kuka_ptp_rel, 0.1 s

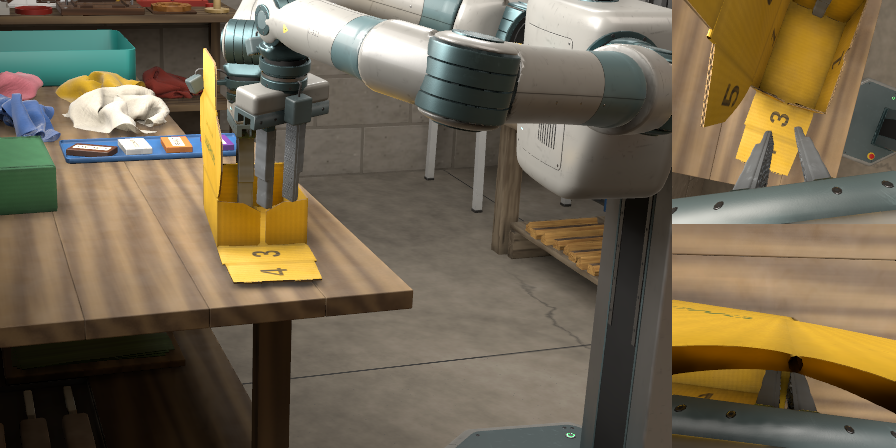R joints 106 29 -112 105 100 -73 71, 586 -122 17, 1 1 -100, 0 -100 -1, 9. L joints 100 39 -90 108 102 -85 8, 573 146 101, 1 -15 -99, -88 -48 7, 34. Torso joints 533. Base. Camera 816 1655 549, -20 -93 -30, -98 20 3

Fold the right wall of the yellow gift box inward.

R: GRIP(4.2)
L: PTP_REL {A1 -0.05, A2 0.67, A3 -0.51, A4 0.23, A5 -0.63, A6 -0.01, A7 3.67}
L: GRIP(31.2)
